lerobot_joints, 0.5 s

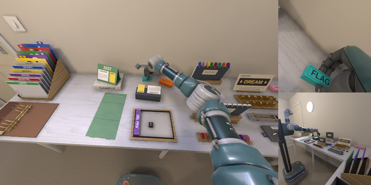R joints 74 14 -75 50 55 -55 27, 758 -25 72, -1 0 -100, 97 23 -1, 21, tips 15 30 124, 23 66 125, 7 66 125, -9 40 60, -21 39 54. Torso joints 634. Base. Camera 134 2 594, 66 4 -75, 6 -100 0
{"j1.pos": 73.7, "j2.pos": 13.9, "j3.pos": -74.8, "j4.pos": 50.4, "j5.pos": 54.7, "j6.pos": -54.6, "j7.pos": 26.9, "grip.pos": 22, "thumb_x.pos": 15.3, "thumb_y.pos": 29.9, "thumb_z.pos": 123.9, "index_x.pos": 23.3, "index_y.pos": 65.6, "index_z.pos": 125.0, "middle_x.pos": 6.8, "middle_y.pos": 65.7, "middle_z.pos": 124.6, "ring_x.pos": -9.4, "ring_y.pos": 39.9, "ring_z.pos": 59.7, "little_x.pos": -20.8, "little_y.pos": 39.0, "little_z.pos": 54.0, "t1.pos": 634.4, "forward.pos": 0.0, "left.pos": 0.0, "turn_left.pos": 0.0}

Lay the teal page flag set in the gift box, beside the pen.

{"j1.pos": 76.1, "j2.pos": 25.9, "j3.pos": -75.5, "j4.pos": 80.4, "j5.pos": 50.1, "j6.pos": -69.3, "j7.pos": 46.5, "grip.pos": 6, "thumb_x.pos": 16.4, "thumb_y.pos": 44.2, "thumb_z.pos": 119.3, "index_x.pos": 22.4, "index_y.pos": 57.8, "index_z.pos": 123.0, "middle_x.pos": 6.0, "middle_y.pos": 59.4, "middle_z.pos": 122.1, "ring_x.pos": -10.4, "ring_y.pos": 40.9, "ring_z.pos": 57.3, "little_x.pos": -21.0, "little_y.pos": 40.5, "little_z.pos": 51.9, "t1.pos": 633.8, "forward.pos": 0.0, "left.pos": -0.1, "turn_left.pos": 0.0}
